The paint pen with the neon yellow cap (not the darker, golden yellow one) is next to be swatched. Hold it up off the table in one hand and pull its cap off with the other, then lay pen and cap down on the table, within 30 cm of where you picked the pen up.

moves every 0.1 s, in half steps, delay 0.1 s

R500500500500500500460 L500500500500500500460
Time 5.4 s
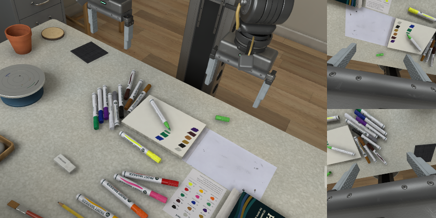C545 R473618432500600500416500555110e482585506 L549610376500600500416500555110e603514382

R497504481491498507460 L492496497500512500460
R492512450475492516460 L481490491498530502460
R489520417460480522460 L466482482495548503460
R491524393450462524460 L457478479495564503462
R500524385448446520466 L451474476497574506500
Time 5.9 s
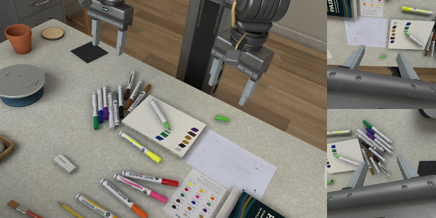C545 R472621420490598480411500546060e481585507 L544607373498600499432500573066e600513381

R512522388453436513500 L449474476497576506500e462470498
R522516398460428508500e522490475 L449474476497576506500
R533514410469424503500e490476458 L449474476497576506500
R539510423476420498500e471460439 L449476476499576506500
R547510435483418493500e464446419 L449478478501576506500
